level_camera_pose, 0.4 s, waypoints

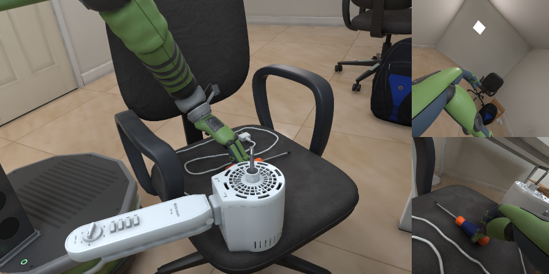R 12 532 732, 12 99 8, 62 -2 -78, 21, tips 27 49 144, 23 87 145, 6 83 146. L -294 -27 1281, 96 27 -11, -15 12 -98, 118, tips 15 27 141, 23 -110 144, 6 -110 144. Camera 987, -5 52 86, 100 10 0
R503633433512599508562498422021t500500500i500500500m500500500 L426493570596527489485512402118t500500500i500500500m500500500

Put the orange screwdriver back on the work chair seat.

R503633433512599508562499422048t492476502i500513499m500518500
